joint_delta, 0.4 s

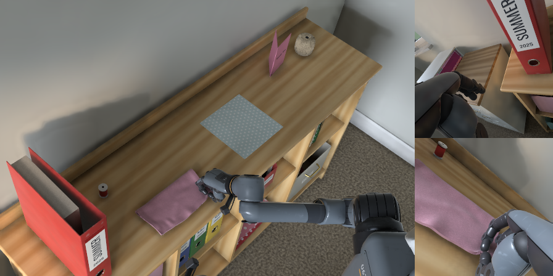R joints -18 31 4 125 -5 -79 56, 438 -470 5, 9 -11 -99, 67 -73 14, 0, tips 18 39 105, 25 55 107, 6 44 66, -13 40 59. L joints 86 43 -68 86 -119 77 -117, 617 -12 174, 0 0 -100, -100 0 0, 96, tips 17 13 122, 29 -106 123, 6 -107 125, -18 -107 121. Torso joints 576. Camera 605 434 1421, -9 -62 -78, -99 3 10

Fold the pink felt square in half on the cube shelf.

R512507513515516474489501t500505499i500495499m500500498r500501498
